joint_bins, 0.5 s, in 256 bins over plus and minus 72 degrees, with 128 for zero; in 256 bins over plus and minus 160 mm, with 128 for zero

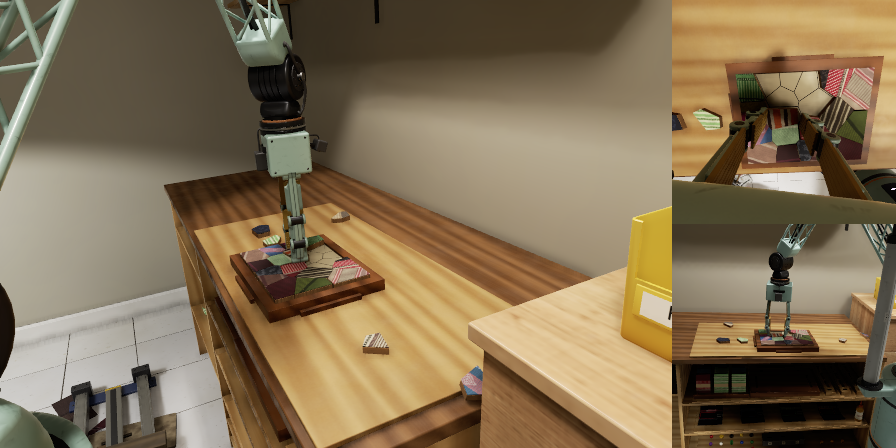R joints -45 33 116 0 31 54, 512 475 864, 0 0 -100, -17 -99 0, 65. Torso joints 35. Base. Camera 234 -412 1230, 37 87 -33, 91 -41 -7

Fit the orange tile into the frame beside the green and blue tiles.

128 128 128 128 128 128 116 128 128 128 128
